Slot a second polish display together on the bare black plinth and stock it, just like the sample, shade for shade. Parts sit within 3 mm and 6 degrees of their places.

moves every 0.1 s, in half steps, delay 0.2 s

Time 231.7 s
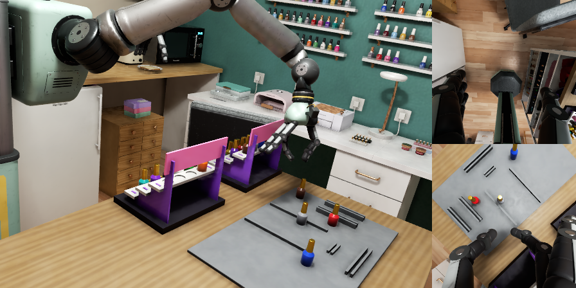C520 R582594500510594468406498466024t500478645i523599632m500520647r477601631e507496501 L446560653499600500579500439126t500576645i523426647m500426647r477426647e373479630

R578544439500444496500
R560544449500456496500
R539540462500470496500i500504496
R519526478500484496500
R503508490500494498500
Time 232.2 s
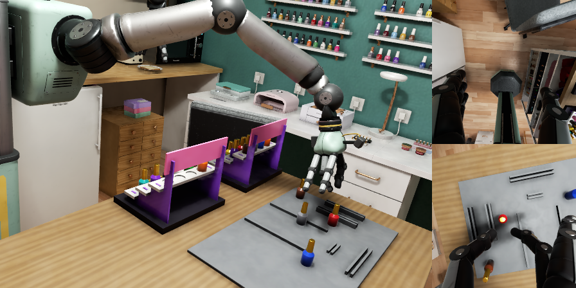C520 R603606487525594477433499426024t500478645i523599632m500520647r477601631e512508497 L446560653499600500579500439126t500576645i523426647m500426647r477426647e372479630

hold
R496496500
hold
hold
R496508498
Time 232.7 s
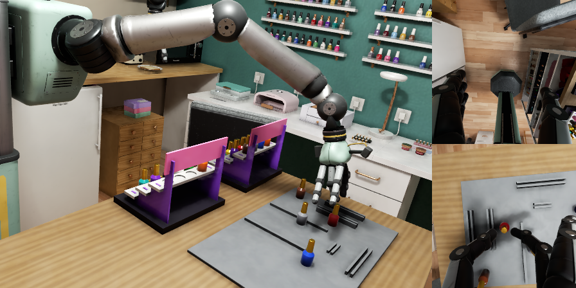C520 R605608485527594478437500423024t500478645i523599632m500520647r477601631e512510496 L446560653499600500579500439126t500576645i523426647m500426647r477426647e372479630

R496518500
R496530500
R496534500
R496532498
R498520500
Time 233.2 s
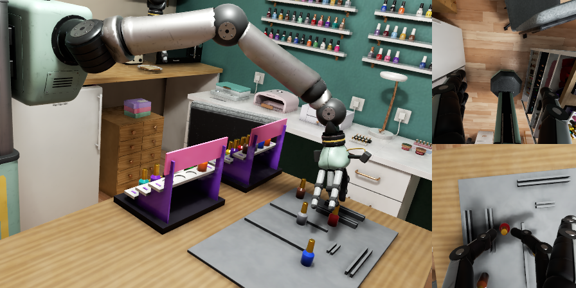C520 R605614485526594478436500423024t500478645i523599632m500520647r477601631e514514496 L446560653499600500579500439126t500576645i523426647m500426647r477426647e373479630

R496508500502500498500
hold
hold
hold
R496498500t500501500i500503497m500498500r500502498
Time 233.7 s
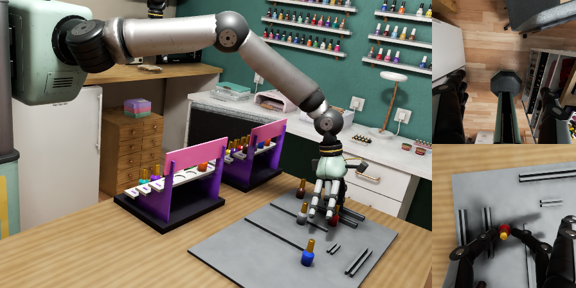C520 R605618485527594479437501423024t500478645i523599632m500520647r477601631e514515496 L446560653499600500579500439126t500576645i523426647m500426647r477426647e372479630

Rt500504500m500494500
hold
Rt500504500m500494499
Rt500504500m500494499
Rt500504500m500495500
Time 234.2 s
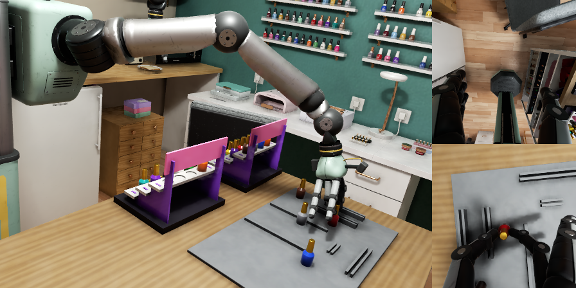C520 R605618485527594479436501423015t500482645i523599633m500514647r477600632e514515496 L446560653499600500579500439126t500576645i523426647m500426647r477426647e373479630

Rt500501500m500499500
Rt500504498i500503498m500492496r500502498
Rt500509496i500499500m500485492r500498501
Rt500512495i500496503m500481491r500495504
Ri500494505m500483492r500494505
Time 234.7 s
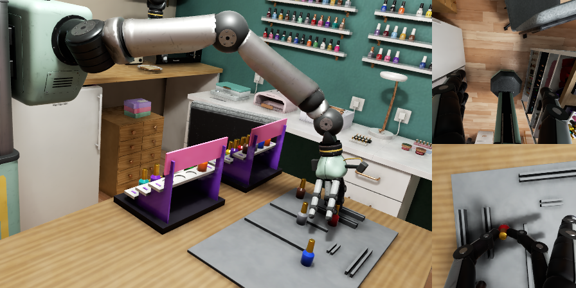C520 R605618485527594479436501423010t500484645i523599632m500511646r477598633e514515496 L446560653499600500579500439126t500576645i523426647m500426647r477426647e373479630

Ri500494505m500483492r500496503
Ri500493505r500497502
Rr500497502
Ri500495503
Ri500495503r500497502
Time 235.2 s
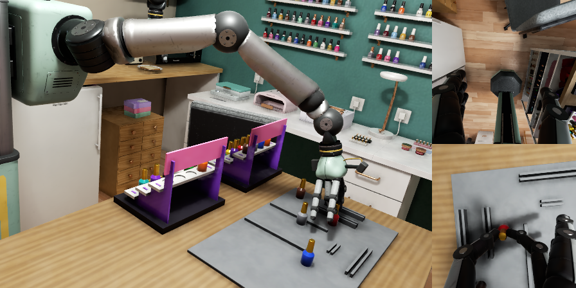C520 R605618485527594479436501423009t500484644i523589639m500511646r477590639e514515496 L446560653499600500579500439126t500576645i523426647m500426647r477426647e373479630

hold
Ri500495503
hold
hold
R492474499500502500500
R482450500500508500500
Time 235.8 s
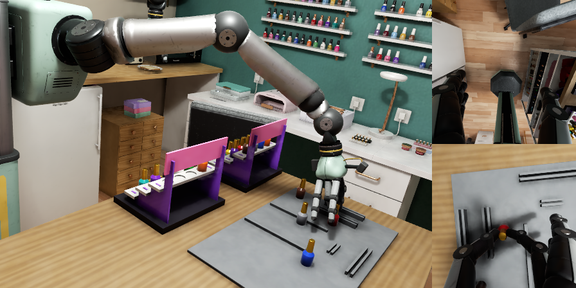C520 R605618485527594479436501423009t500484644i523584643m500511646r477587641e514515496 L446560653499600500579500439126t500576645i523426647m500426647r477426647e372479630

R455432503500520500500
R427420503500534500500
R409416503500542500500
R401420502500546502500
R399426502500550502500
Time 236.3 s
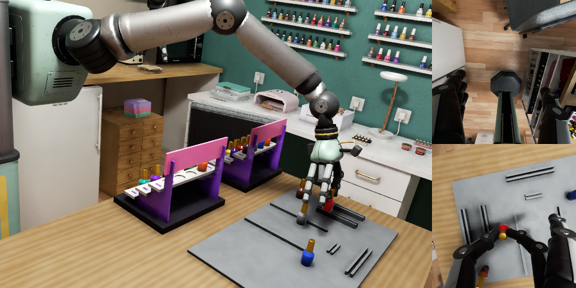C520 R594603485523594475423502436009t500484644i523583643m500511646r477587641e507498491 L446560653499600500579500439126t500576645i523426647m500426647r477426647e372479630

R397430502500552502500
R395434502500552502500
R393436501500552502500
R389438501500554504500
R389442503500556504500
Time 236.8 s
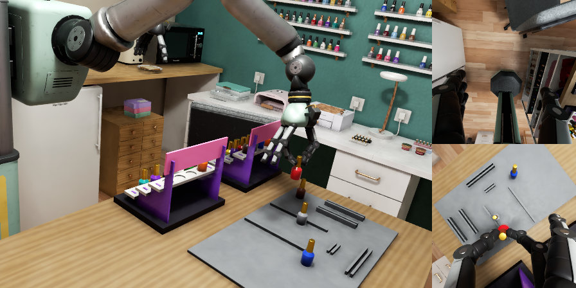C520 R567584485510594467403502477009t500484644i523583643m500511646r477587641e494482482 L446560653499600500579500439126t500576645i523426647m500426647r477426647e373479630

R387448503500556502500
R385452502500556502500
R383456502500558502500e448468480
R381464502500560502500e446470477
R377474501500562504500e448484460
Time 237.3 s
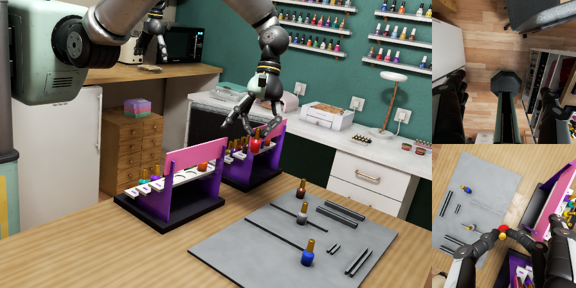C520 R537570485493594467404502528009t500484644i523583643m500511646r477587641e480472472 L446560653499600500579500439126t500576645i523426647m500426647r477426647e373480630

R379488500502560504500e444486459
R379510500502560502500e445498451
R383532500500558502500e459520435
R399562500500548504500
R423588501500538502500
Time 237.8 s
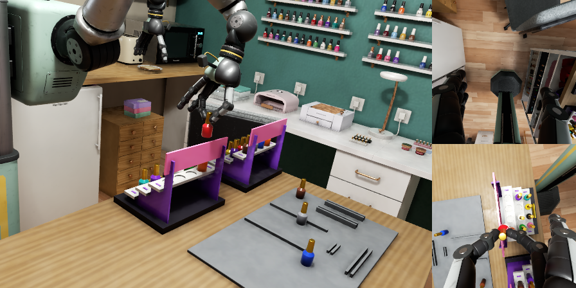C520 R504568485477594477434502575009t500484644i523583643m500511646r477587641e464471457 L446560653499600500579500439126t500576645i523426647m500426647r477426647e373480630

R454602501500524502500
R472604501500512502500
R486582500
R492558501500502498500
R494528499
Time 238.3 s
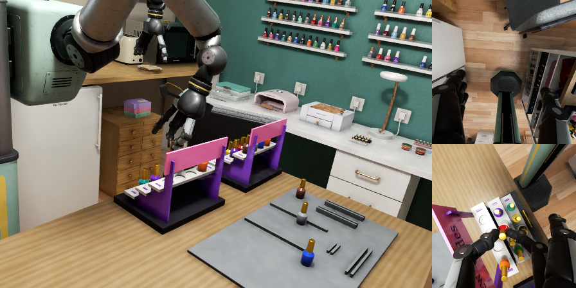C520 R489593484470594483455502589009t500484644i523583643m500511646r477587641e472486447 L446560653499600500579501439126t500576645i523426647m500426647r477426647e373480630

hold
hold
R498498500
hold
R498504500
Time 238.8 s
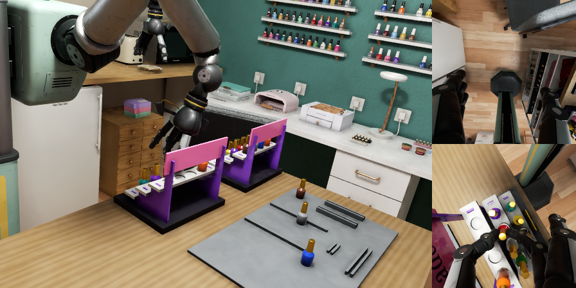C520 R489599484471594484456502590009t500484644i523583643m500511646r477587641e474488447 L446560653499600500579500439126t500576645i523426647m500426647r477426647e373480630

R496508500498498500500
R496508500
R496506500
R496506500
R496508500
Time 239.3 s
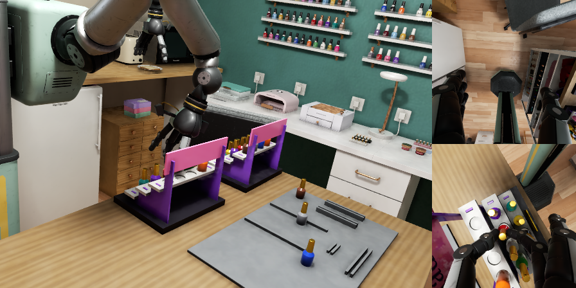C520 R489601484471594482455503589009t500484644i523583643m500511646r477587641e476489447 L446560653499600500579500439126t500576645i523426647m500426647r477426647e373480630

hold
hold
hold
Rt500509497m500488496
Rt500502499m500497499
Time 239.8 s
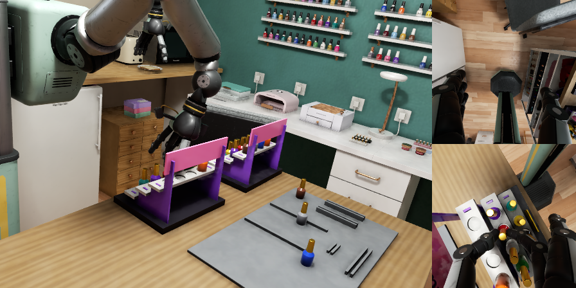C520 R489602484471594483455503589009t500484644i523583643m500511646r477587641e477490447 L446560653499600500579500439126t500576645i523426647m500426647r477426647e373480630

Rt500499500m500500499
Rm500500499
Rt500499500m500500499
Rt500499500m500501500
Rt500496500m500503500
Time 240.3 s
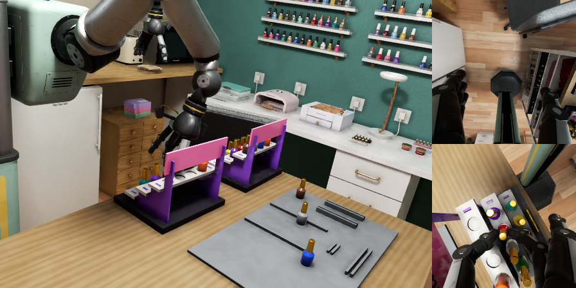C520 R489602484471594483455503589013t500483644i523583643m500513646r477587641e477490447 L446560653499600500579500439126t500576645i523426647m500426647r477426647e373480630

Rt500496500m500503500
R498500500
Rt500499500i500509494m500503500r500507495
R498494500i500514491m500503500r500511492
R496472500i500515489r500511491
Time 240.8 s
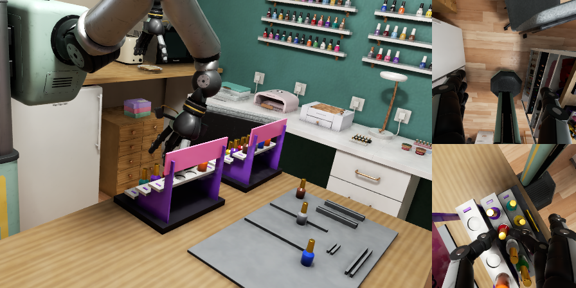C520 R489603484471594483455503589020t500479645i523584642m500516646r477588640e477490447 L446560653499600500579500439126t500576645i523426647m500426647r477426647e373480630

R498448500i500510492r500508494
R506420503500496498500r500506495
R519402508502490498500i500503498
R550410520502480496500r500502498
R581430530505468495500i500504497e518464552
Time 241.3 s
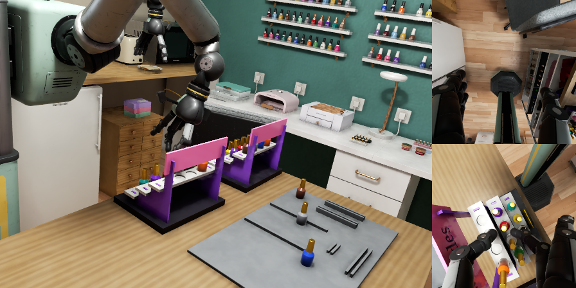C520 R491586485473594482452503588022t500479645i523596635m500519646r477602630e468482448 L446560653499600500579500439126t500576645i523426647m500426647r477426647e373480630

R600452536507460493500i500505496e533472562
R608464537507458493500r500503497e539480563
R610472537509456491500e543486562
R611480535509456491500
R609488535509456491500
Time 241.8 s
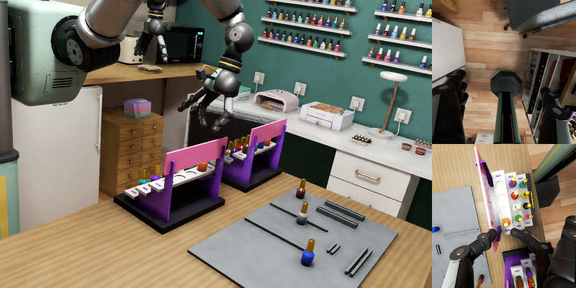C520 R519573495485597480424501565022t500479645i523602630m500519646r477600631e476475463 L446560653499600500579501439126t500576645i523426647m500426647r477426647e373480630

R610496537511456493500
R613504536511456493500
R613510536513456493500e557534545
R609518535513456493500
R607528533513456495500
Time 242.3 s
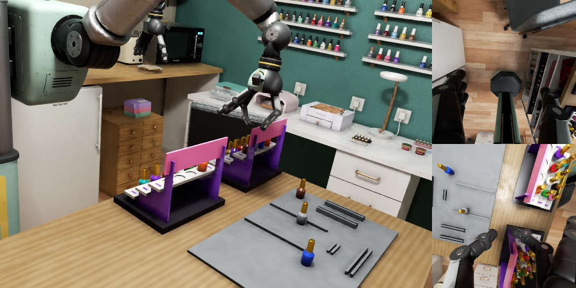C520 R550573506496599486404500528022t500479645i523602629m500519646r477600631e489478479 L446560653499600500579500439126t500576645i523426647m500426647r477426647e373479630

R605536531511458495500
R601548530510460497500
R595564529510462497500
R582576524508468497500
R563588516508476499500
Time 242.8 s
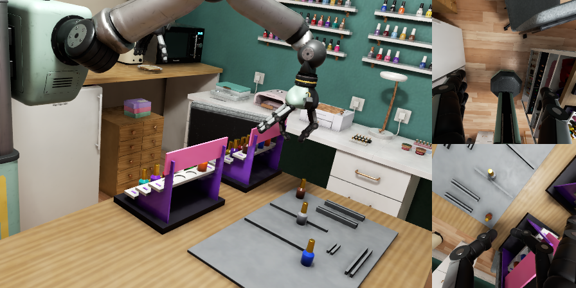C520 R579586516500600496401500489022t500479645i523602629m500519646r477600631e504492497 L446560653499600500579500439126t500576645i523426647m500426647r477426647e373479630

R543594511506482499500
R522580505502490498500
R506554501
R498524500502500496500
hold
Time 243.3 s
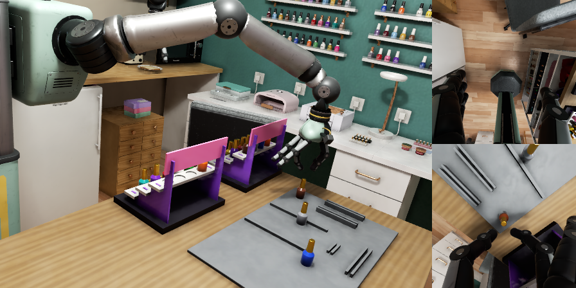C520 R590607520500600499403499475022t500479645i523602629m500519646r477601631e513509504 L446560653499600500579501439126t500576645i523426647m500426647r477426647e372479630

hold
hold
R498498500
hold
R496502500
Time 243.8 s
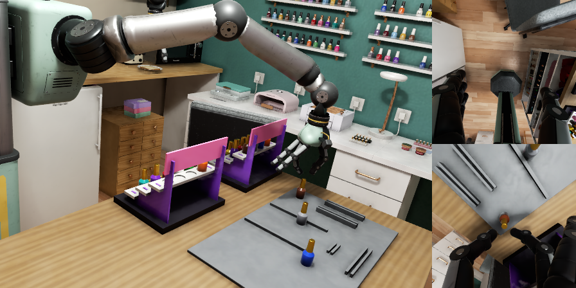C520 R590608520501600500403501475022t500479645i523602629m500519646r477601631e513509503 L446560653499600500579500439126t500576645i523426647m500426647r477426647e373479630

R494512499
R494524499
R496536500
R496534500
R496528500
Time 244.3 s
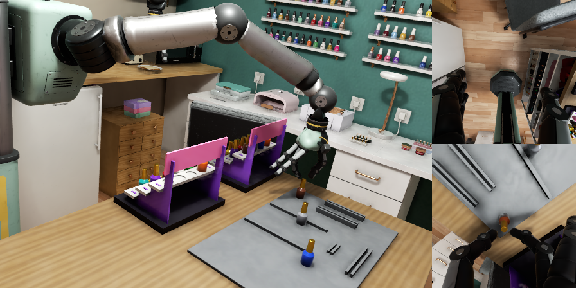C520 R590614520501600500403501475022t500479645i523602629m500519646r477601631e514512504 L446560653499600500579500439126t500576645i523426647m500426647r477426647e373479630

R496514500500500500500
hold
hold
hold
Rm500501500r500502498
Rt500503500m500498500
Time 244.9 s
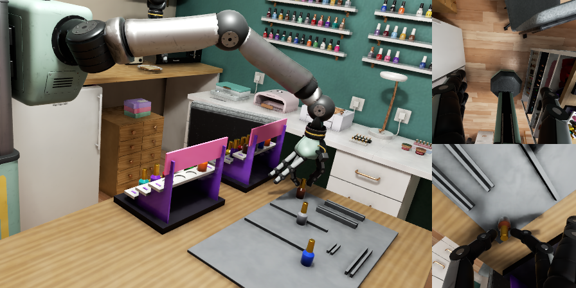C520 R589618520501600500403501475023t500479645i523602629m500519646r477600631e514515504 L446560653499600500579500439126t500576645i523426647m500426647r477426647e372479630

Rt500504500m500496500
Rt500504500
Rt500504500m500496500
Rt500504500m500496500
Rt500504500
Rt500499500m500501500
Rt500504498i500499501m500493497r500502498
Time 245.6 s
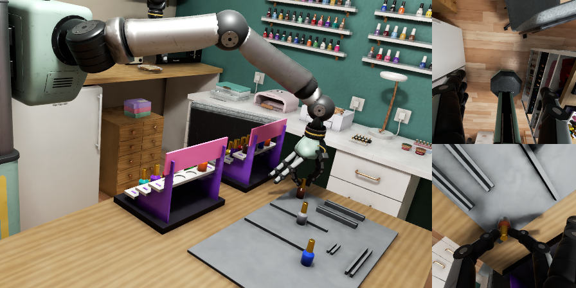C520 R589618520500600500403501475012t500484645i523602629m500514646r477600632e514515504 L446560653499600500579500439126t500576645i523426647m500426647r477426647e373479630

Rt500508496i500496504m500486494r500499501
Rt500512495i500494505m500481492r500495504
Ri500493506m500483493r500494505
Ri500494505r500493505
Ri500494505r500494504
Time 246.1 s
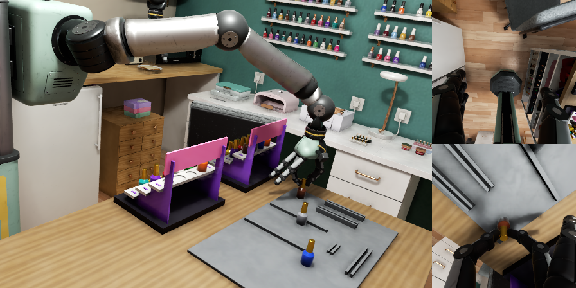C520 R590618520500600500403501475009t500485644i523597634m500512645r477596635e514515504 L446560653499600500579500439126t500576645i523426647m500426647r477426647e373479630

Ri500494504
Rr500495503
R496488500i500496502r500494503
R496472500i500495503r500494503
R496452500i500494503r500495503
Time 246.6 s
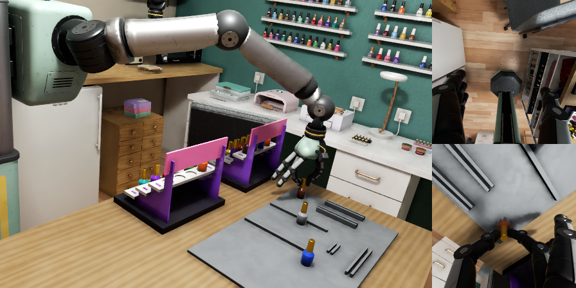C520 R589618520500600500403500475009t500486644i523589640m500512646r477587641e514515504 L446560653499600500579500439126t500576645i523426647m500426647r477426647e372479630

R496434500i500494503r500495503
R496448502
R496486500i500495502r500498501
R496508498
hold
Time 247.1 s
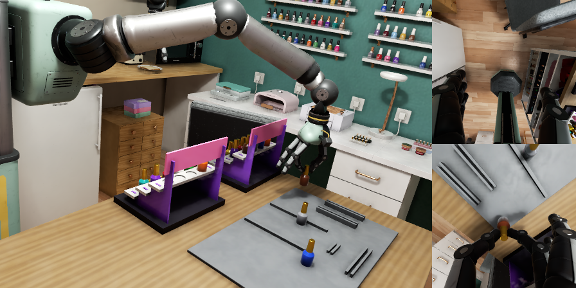C520 R589607520501600500403501475009t500486644i523581643m500512646r477580645e512509504 L446560653499600500579500439126t500576645i523426647m500426647r477426647e372479630

hold
hold
hold
hold
B498500500
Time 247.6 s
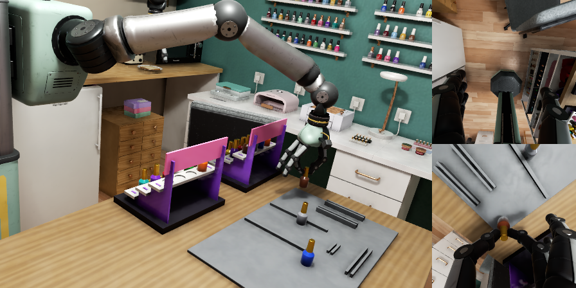C520 R589608520501600500403501475009t500486644i523579644m500512646r477580645e513509503 L446560653499600500579500439126t500576645i523426647m500426647r477426647e372479630

B490503500
B475507500
B461510500
B454511500
B456511499
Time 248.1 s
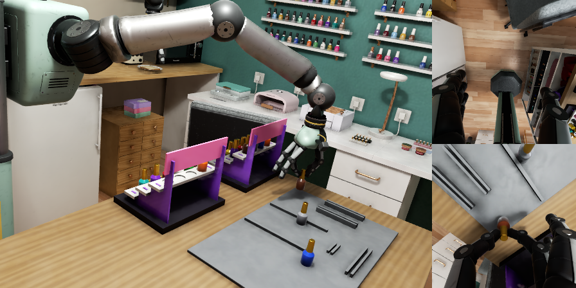C520 R583609514500600500403500475009t500486644i523579644m500512646r477580645e504508497 L439561648499600499579501439126t500576645i523426647m500426647r477426647e364479624

B465509499
B480505500
R509508511
hold
hold
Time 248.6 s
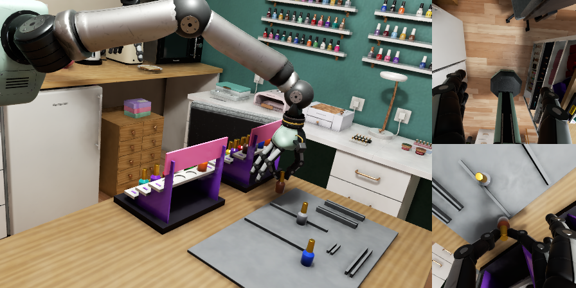C520 R569608503501600500403501475009t500486644i523579644m500512646r477580645e492510488 L425560636500600500579500439126t500576645i523426647m500426647r477426647e353480614

hold
hold
hold
hold
hold
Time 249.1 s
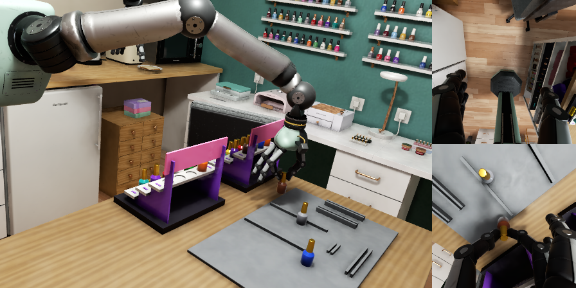C520 R569608503501600500403501475009t500486644i523579644m500512646r477580645e493509487 L425560637500600500579500439126t500576645i523426647m500426647r477426647e352479614

hold
hold
R492472497
R490444499
R483418504500498500500
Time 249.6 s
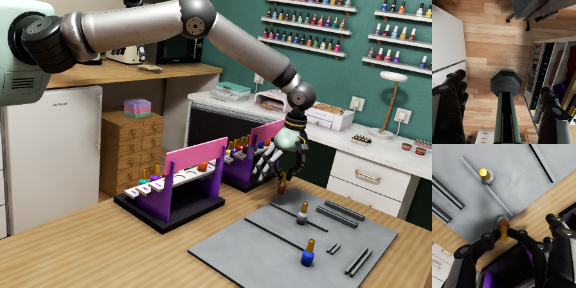C520 R570607504501600500403500475009t500486644i523579644m500512646r477580645e492508487 L426560638499600500579501439126t500576645i523426647m500426647r477426647e353479614

R473400507
R457390509500496500500
R440394511500492500500
R422404511500490500500
R406418509500490502500e446434459
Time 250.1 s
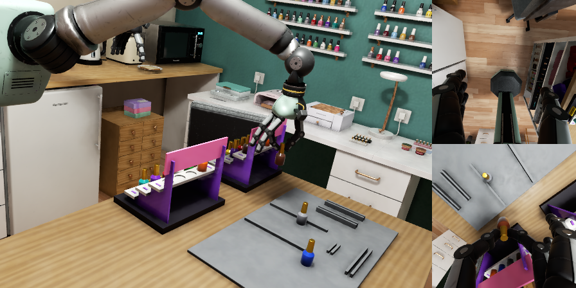C520 R561581506501600500404501472009t500486644i523579644m500512646r477580645e483489484 L426560638499600500579500439126t500576645i523426647m500426647r477426647e353479614

R395438506500488502500e456460432
R385456498500486502500e462482411
R381472486500484502500e459492404
R378486473500482502500
R382502460498482502500
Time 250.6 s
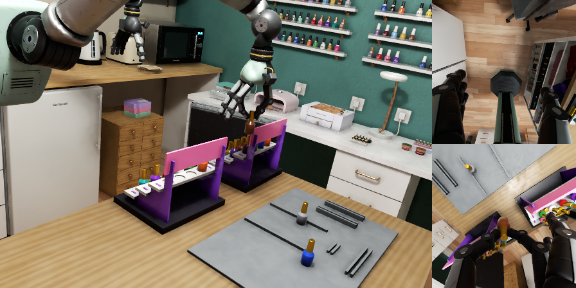C520 R533566505502600501408502460009t500486644i523579644m500512646r477580645e469478461 L426560637499600500579500439126t500576645i523426647m500426647r477426647e353479614

R387514448498482502500
R399526438500484502500
R408538429500484502500
R419548420500486502500
R427554417500486502500
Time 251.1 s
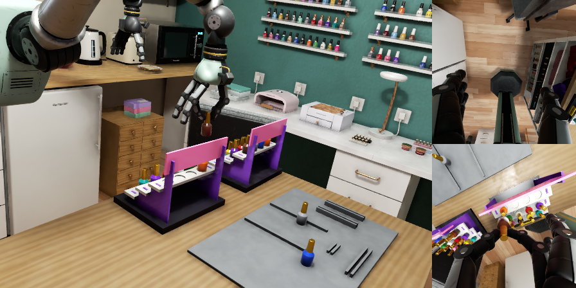C520 R505571489502600501416502446009t500486644i523579644m500512646r477580645e452482435 L426560637499600500579500439126t500576645i523426647m500426647r477426647e353480614

R439560422500488502500e450530444
R452566432498490500500e468542450
R469562454498492500500
R483548476
R493526489
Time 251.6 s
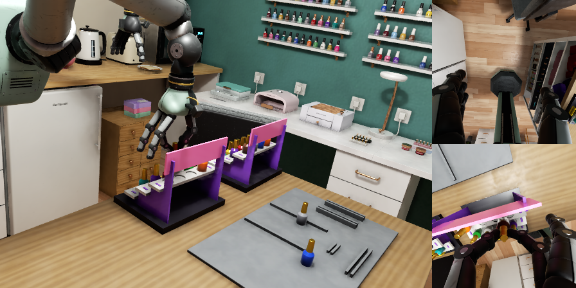C520 R491588470501600501422502438009t500486644i523579644m500512646r477580645e440491420 L426560637499600500579500439126t500576645i523426647m500426647r477426647e353480614

R496506498
hold
hold
hold
R498502498498500502500
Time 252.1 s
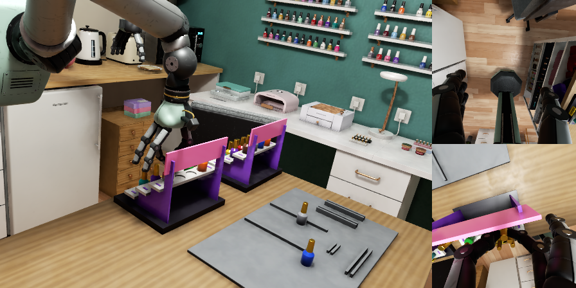C520 R490592469501600500422501438009t500486644i523579644m500512646r477580645e440492420 L426560638499600500579500439126t500576645i523426647m500426647r477426647e353480614

R498506498497502506500
R498508500
R496508500
R496506500
R496504500
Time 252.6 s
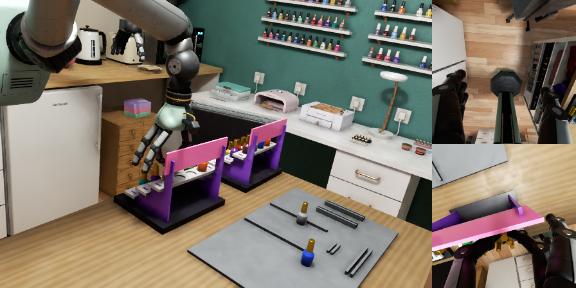C520 R491594469498600499421498438009t500486644i523579644m500512646r477580645e443492421 L426560638499600500579501439126t500576645i523426647m500426647r477426647e353480614

R496502500
R498500500
hold
hold
hold
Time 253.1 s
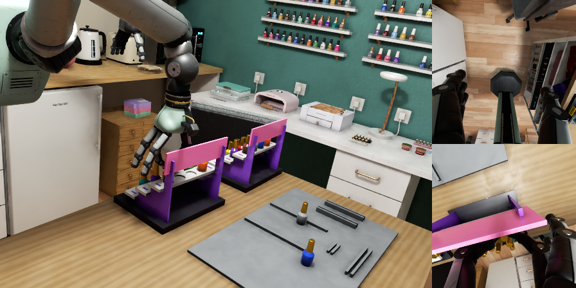C520 R490595469499600499421498439009t500486644i523579644m500512646r477580645e443492421 L426560637499600500579500439126t500576645i523426647m500426647r477426647e353480614

hold
hold
R496500498
hold
hold
R498500500
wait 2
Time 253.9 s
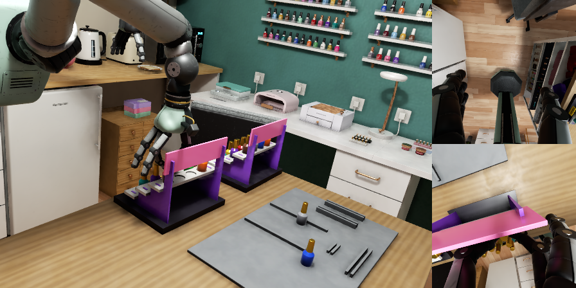C520 R490595468499600499421498439009t500486644i523579644m500512646r477580645e443492421 L426560637499600500579500439126t500576645i523426647m500426647r477426647e353480614

hold
Rt500505498m500491497
Rt500501500m500499500
Rt500499500m500501500
hold
Rt500499500m500501500
Rt500499500
Rt500496500m500503500
hold
Ri500502499r500501499
Ri500512494m500502500r500512493
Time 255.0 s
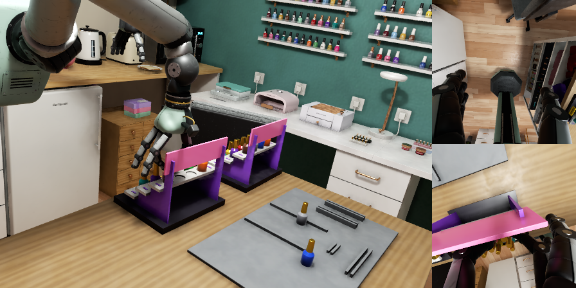C520 R490595468499600499421498439016t500482644i523579644m500516646r477580645e443492421 L426560637499600500579500439126t500576645i523426647m500426647r477426647e353480614

R498486500i500514492m500502500r500514492
R498466502t500499500i500514492r500513491
R500438500500502500500i500513491r500510493
R507412495500506500500t500499501i500510492r500504496
R528414485502520502500r500506495
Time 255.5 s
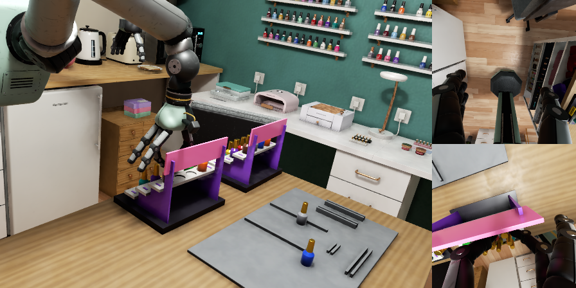C520 R491590469499600499421498439021t500480644i523594636m500519646r477594636e440490421 L426560637499600500579500439126t500576645i523426647m500426647r477426647e353480614

R564438473504544502500i500503497r500504496
R591468464506560503500
R599492461506564503500i500503498r500504497
R597506461506566501500e551506526
R591510461504566498500i500503497e551508526
